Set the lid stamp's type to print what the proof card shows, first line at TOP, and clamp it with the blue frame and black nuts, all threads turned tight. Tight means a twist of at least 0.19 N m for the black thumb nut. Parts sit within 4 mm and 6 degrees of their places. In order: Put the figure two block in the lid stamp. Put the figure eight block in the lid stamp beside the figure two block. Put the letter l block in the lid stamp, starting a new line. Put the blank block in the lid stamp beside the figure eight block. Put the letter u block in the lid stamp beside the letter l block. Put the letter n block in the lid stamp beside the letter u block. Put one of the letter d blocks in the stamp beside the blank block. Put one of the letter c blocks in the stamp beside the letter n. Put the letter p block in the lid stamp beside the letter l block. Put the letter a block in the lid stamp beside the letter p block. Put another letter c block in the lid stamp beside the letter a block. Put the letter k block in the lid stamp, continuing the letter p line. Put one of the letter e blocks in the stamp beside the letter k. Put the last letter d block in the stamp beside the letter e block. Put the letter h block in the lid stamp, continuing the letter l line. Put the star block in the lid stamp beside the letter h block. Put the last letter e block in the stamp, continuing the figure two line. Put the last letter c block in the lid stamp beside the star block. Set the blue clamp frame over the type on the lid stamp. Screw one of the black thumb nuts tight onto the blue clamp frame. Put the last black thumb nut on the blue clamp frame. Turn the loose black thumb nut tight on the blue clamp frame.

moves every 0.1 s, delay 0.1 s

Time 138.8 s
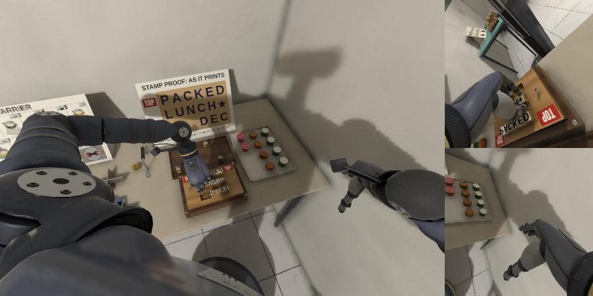C553 R584613302500600500549500587096t515488623i521606624m504606625r487607622l472604602e627588224 L480657327516599505469500595013t515473624i515435626m507455563r490458557l478458551e403578320 E529552

L473490547498508508500m499501507l500501503
L468502556497510509500m499500505r500500502l500500502
L470514553497510509500t500501500m500500505l500500502
L478525537499507507500r500500502
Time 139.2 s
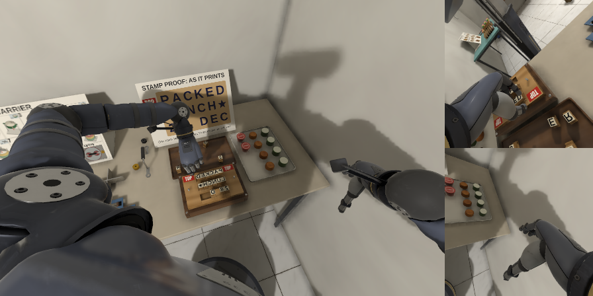C553 R584613302500600500549500587096t515488623i521606624m504606625r487607622l472604602e627588225 L470652343507600501478500598012t515472624i515433626m506457571r490459561l478460557e407576325 E529552

L488530520500504505500m500500502r500500502
L495521507r500500502l501500501
L498508501501501501500r500500502
Lr500500502
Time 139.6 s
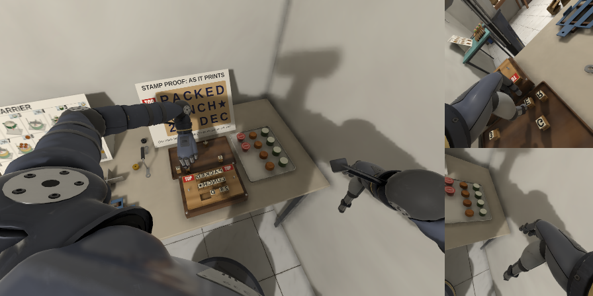C553 R584613302500600500549500587096t515488623i521606624m504606625r487607622l472604602e627588224 L463662354500600499485501599013t515473624i515433626m506456574r490460564l478460559e416582328 E529552

Ll500501501
L500502500
L501509500
L501515500500501500500
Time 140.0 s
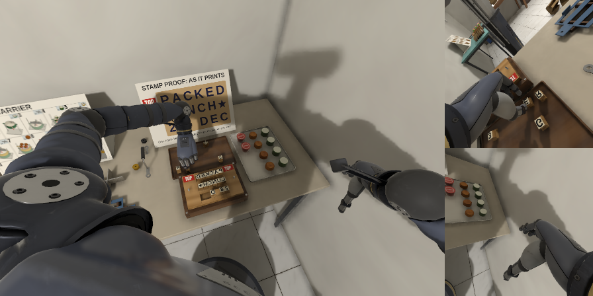C553 R584613302500600500549500587096t515488623i521606624m504606625r487607622l472604602e627588224 L463663354500600500486500599013t515472624i515433626m506456574r490460566l478461560e416582328 E529552

L500516500
L500514500
L500509500
L500504500
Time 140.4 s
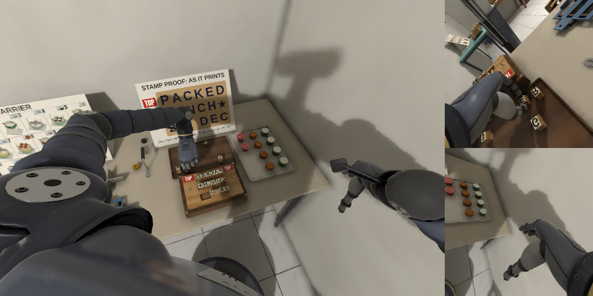C553 R584613302500600500549500587096t515488623i521606624m504606625r487607622l472604602e627588224 L463669354500600500487500599013t515472624i515433626m506456574r490460566l478461560e419585328 E529552

L500501500
hold
hold
L500501500t500496500i500506499
hold
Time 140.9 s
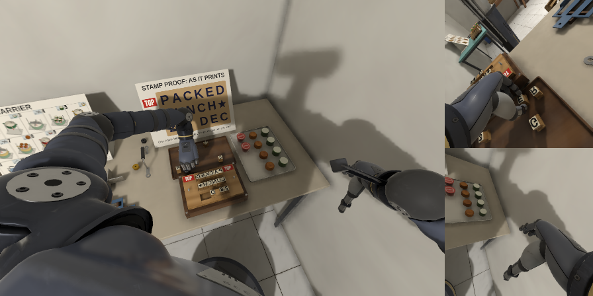C553 R584613302500600500549500587096t515488623i521606624m504606625r487607622l472604602e627588224 L463670354500600500487500599012t515472624i515434626m506456574r490460566l478461560e419586328 E529552

Lt500496500i500506500
L500498499t500496500i500504500
L500491499t500498499i500502499
L501481499t501494498i501506497m500500498r500500498l501499498
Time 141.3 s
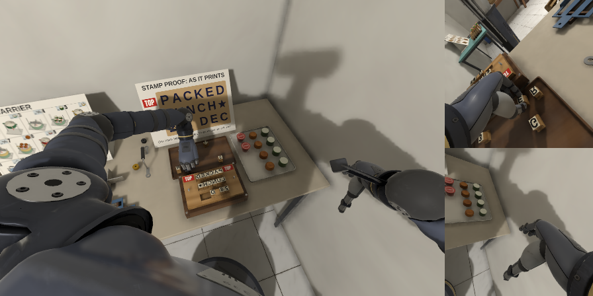C553 R584613302500600500549500587096t515488623i521606624m504606625r487607622l472604602e627588224 L463670354500600500487500599007t515469624i515439626m506456574r490460566l478461560e419586328 E529552

L503465497500499500500t501490497i502509497m500500497r500500497
L506454490499498500500l501499497e484478500
L515458478497497500500t501490497i501509497m500500497r500500497
L523470466496496499500t501490497i501510497m500500497r500500497l501500498
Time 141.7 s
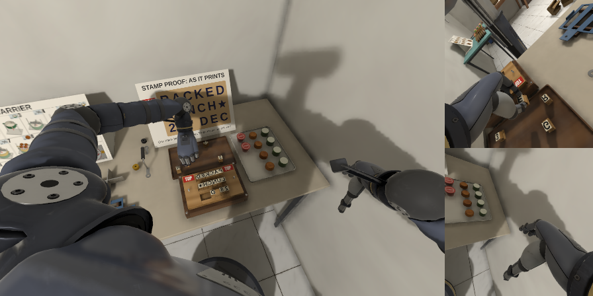C553 R584613302500600500549500587096t515488623i521606624m504606625r487607622l472604602e627588224 L467653349500600499484501599005t515468624i516440625m506456571r490460563l479460557e413578328 E529552

L529483458495494499500m500500497l500500498
L531493455495493499500m500500497r500500497l500500498
L532499455495494499500
L531503456495494499500m500500497r500499497l500499498
